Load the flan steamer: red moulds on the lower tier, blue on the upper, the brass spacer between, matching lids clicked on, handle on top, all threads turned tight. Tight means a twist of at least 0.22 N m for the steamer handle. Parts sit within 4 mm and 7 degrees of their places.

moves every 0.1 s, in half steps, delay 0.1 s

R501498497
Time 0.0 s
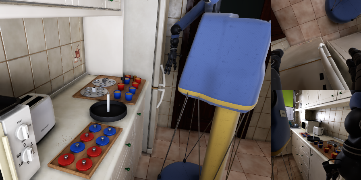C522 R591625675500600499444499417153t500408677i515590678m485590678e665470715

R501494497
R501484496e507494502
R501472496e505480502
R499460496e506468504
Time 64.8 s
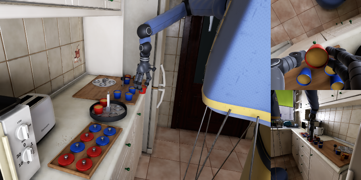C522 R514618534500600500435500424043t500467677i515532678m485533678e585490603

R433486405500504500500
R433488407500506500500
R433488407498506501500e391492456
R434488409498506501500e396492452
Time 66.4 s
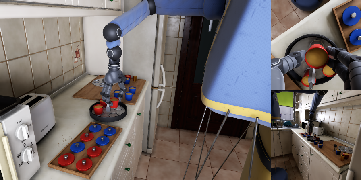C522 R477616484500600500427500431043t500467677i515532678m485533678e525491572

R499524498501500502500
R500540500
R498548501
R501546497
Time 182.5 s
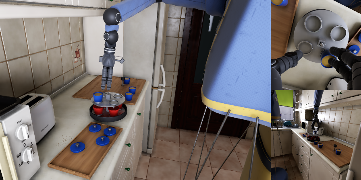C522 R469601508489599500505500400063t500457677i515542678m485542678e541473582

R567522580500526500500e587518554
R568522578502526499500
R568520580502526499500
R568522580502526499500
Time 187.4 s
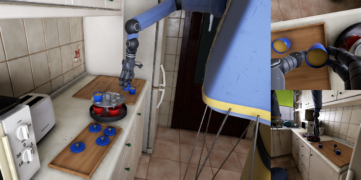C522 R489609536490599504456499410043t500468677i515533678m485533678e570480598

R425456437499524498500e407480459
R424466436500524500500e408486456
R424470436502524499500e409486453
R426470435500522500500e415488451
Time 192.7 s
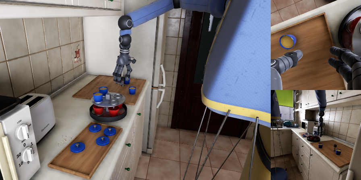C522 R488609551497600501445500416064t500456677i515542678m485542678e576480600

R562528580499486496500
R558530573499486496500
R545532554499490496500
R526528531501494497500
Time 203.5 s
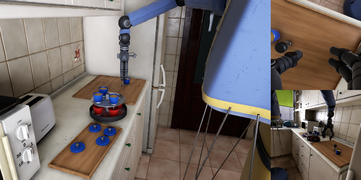C522 R486610585500600499514499401064t500456677i515542678m485542678e582476601

R513512610503470501500
R514514612502470499500
R511514604503470501500
R509516592503470501500
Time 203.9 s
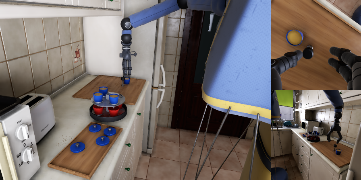C522 R487613608500600499536499407064t500456677i515542678m485542678e586480602

R509518569503476501500e498526501
R506520540502484499500e496534501
R504516518
R501506504
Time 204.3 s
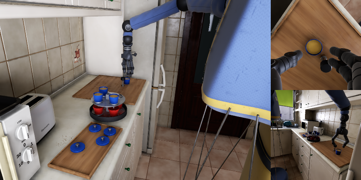C522 R489618619500600499547499412064t500456677i515542678m485542678e586484603

R499498498503500501500
hold
hold
hold
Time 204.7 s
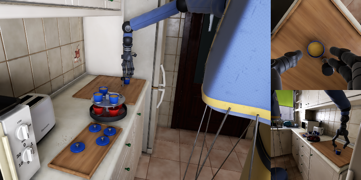C522 R488618619500600500547500412064t500456677i515542678m485542678e586484603

R501514497
R502530499
R502546499
R500550500
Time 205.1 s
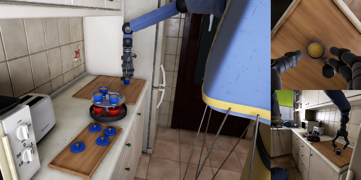C522 R488624620500600500547500412064t500456677i515542678m485542678e584487602

R499542498
R501528497
R502510495
hold
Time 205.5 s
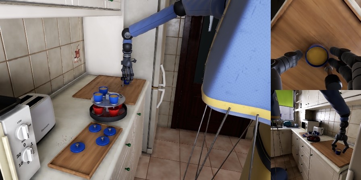C522 R488632620500600500547500412064t500456677i515542678m485542678e583491602

hold
R501496497
Rt500504500i500496500m500496500
Rt500505500i500495500m500495500
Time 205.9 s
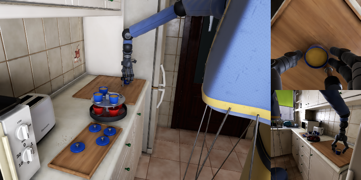C522 R488632620500600500547500412063t500457677i515542678m485542678e583491602

Rt500505500i500495500m500495500
Rt500505500i500495500m500495500
Rt500505500i500495500m500495500
Rt500505500i500495500m500495500
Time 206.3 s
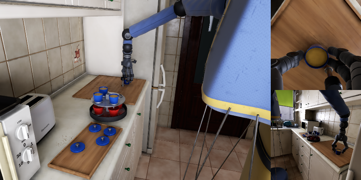C522 R488632620500600500547500412051t500463677i515536678m485536678e583491602

Rt500505500i500495500m500495500
Rt500501500i500495500m500495500
Rt500501500i500499500m500499500
Rt500505499i500497499m500497499
Rt500511497i500494498m500494498
Rt500514496i500491497m500491497
Rm500491498
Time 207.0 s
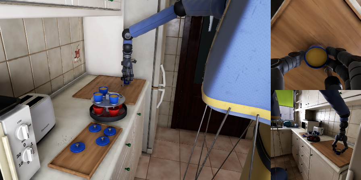C522 R488632620500600500547500412044t500466676i515532678m485533678e583491602

Ri500491498m500490498
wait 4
R501494497
hold
hold
hold
R501480497
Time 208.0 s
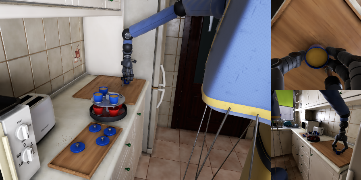C522 R488631620500600500547500412043t500467676i515532678m485532678e583491602

R501458497e499482498
R501430496
R501410491
R500400475
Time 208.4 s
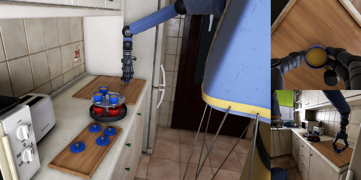C522 R488622620499600500547500412043t500467676i515532678m485532678e586485603

R496402453
R494422424499502498500e501466497
R493448403
R491470391499502498500
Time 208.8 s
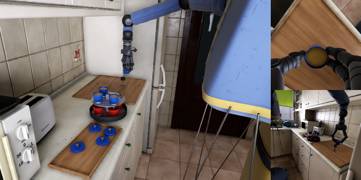C522 R488605608499600500547501411043t500467676i515532678m485532678e589478603

R491484384
R493492384497502499500e477500495
R491490384498504501500e472494493
R491488384
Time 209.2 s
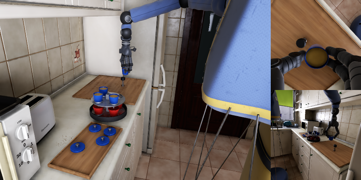C522 R486602585500600500545500411043t500467676i515532678m485532678e585476602

R493490384
R493490384497502499500
R493490384e453500487
R491490384498502501500e447494483
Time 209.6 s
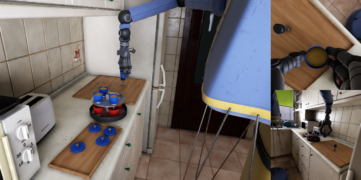C522 R485600562500600500543500410043t500467676i515532678m485532678e577476600

R491490384500502500500
R494490386
R494488386497502499500
R493490384498504501500e435502472
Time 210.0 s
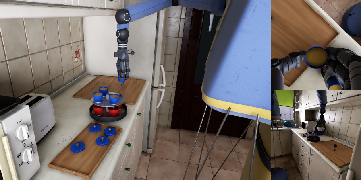C522 R483599538500600501542501409043t500467676i515532678m485532678e564475595

R494490386e434498470
R491490391498502501500e433500466
R493490401e440502468
R496492427
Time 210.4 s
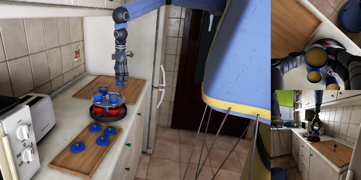C522 R481597516500600500540500409043t500467676i515532678m485532678e549474587

R500494451
R502494476
R501496491
hold
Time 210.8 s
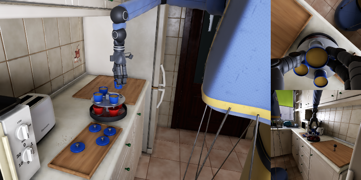C522 R481597507500600500540500409043t500467676i515532678m485532678e545474585

hold
hold
hold
hold
R501498497
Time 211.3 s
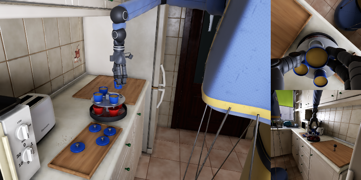C522 R481597507500600500540500409043t500467676i515532678m485532678e545474585

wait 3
R501508496500502500500
R499522496
R499540496502500499500
R499550498502500499500
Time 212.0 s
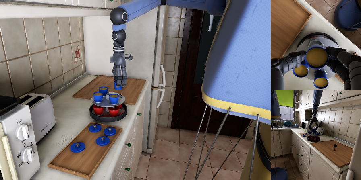C522 R480602507500600500540500408043t500467676i515532678m485532678e544478585

R499544498
R501532497e498522501
R501520497e501510502
R503514497
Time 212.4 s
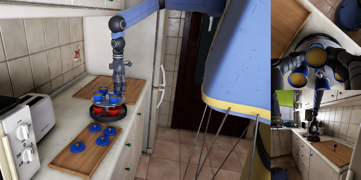C522 R480610507500600500540500408043t500467676i515532678m485532678e542482584

R503506497
hold
hold
Rt500506499i500495499m500495499
